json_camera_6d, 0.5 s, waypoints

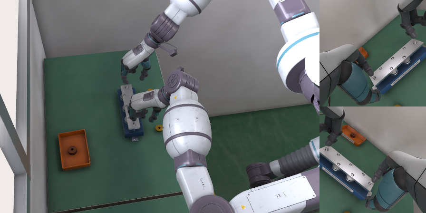R -100 -111 1540, -8 61 79, -93 23 -28, 25, tips 22 26 153, 22 90 155, 9 54 90. L -62 42 1428, -8 60 79, 100 6 6, 25, tips 22 -27 153, 22 -90 155, 9 -55 89. Camera 1265, 6 -60 -80
{"right": {"position": [-0.100, -0.111, 1.540], "rotation": [0.353, 0.760, -0.545, -0.932, 0.234, -0.277], "gripper": 0.025, "thumb": [0.022, 0.026, 0.153], "index": [0.022, 0.090, 0.155], "middle": [0.009, 0.054, 0.090]}, "left": {"position": [-0.062, 0.042, 1.428], "rotation": [0.013, -0.797, 0.604, 0.996, 0.060, 0.058], "gripper": 0.025, "thumb": [0.022, -0.027, 0.153], "index": [0.022, -0.090, 0.155], "middle": [0.009, -0.055, 0.089]}}

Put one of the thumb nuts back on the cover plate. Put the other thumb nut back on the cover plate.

{"right": {"position": [-0.036, -0.105, 1.579], "rotation": [0.401, 0.746, -0.531, -0.912, 0.268, -0.311], "gripper": 0.025, "thumb": [0.022, 0.026, 0.153], "index": [0.022, 0.090, 0.155], "middle": [0.009, 0.054, 0.093]}, "left": {"position": [0.002, 0.056, 1.461], "rotation": [0.193, -0.775, 0.602, 0.977, 0.208, -0.046], "gripper": 0.025, "thumb": [0.021, -0.027, 0.153], "index": [0.022, -0.090, 0.155], "middle": [0.009, -0.055, 0.091]}}
